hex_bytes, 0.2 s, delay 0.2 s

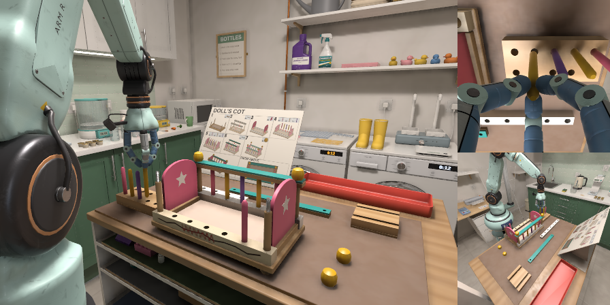R -236 200 699, 0 100 -1, -44 1 90, 8, tips 0 -12 146, 9 6 146, -11 6 146. Base. Camera 354, 0 24 97, 100 1 0

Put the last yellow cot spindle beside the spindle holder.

80E7FE89E7EC7DC800FFF800800800800800800800800800800800800
